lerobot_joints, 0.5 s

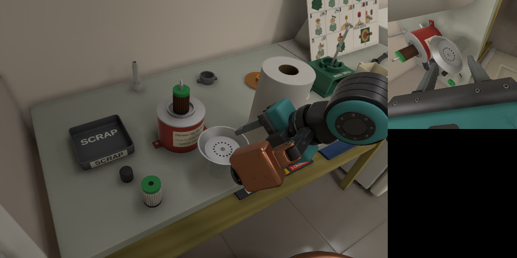R joints -51 -30 130 -3 41 -82, 332 328 129, 42 47 -78, -57 -53 -63, 61. Camera -35 499 541, 71 -9 -70, -9 -100 5
{"j1.pos": -51.3, "j2.pos": -30.5, "j3.pos": 130.1, "j4.pos": -2.6, "j5.pos": 41.4, "j6.pos": -81.8, "grip.pos": 55}

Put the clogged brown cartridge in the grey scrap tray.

{"j1.pos": -48.9, "j2.pos": -24.4, "j3.pos": 123.1, "j4.pos": -0.7, "j5.pos": 38.5, "j6.pos": -46.7, "grip.pos": 55}
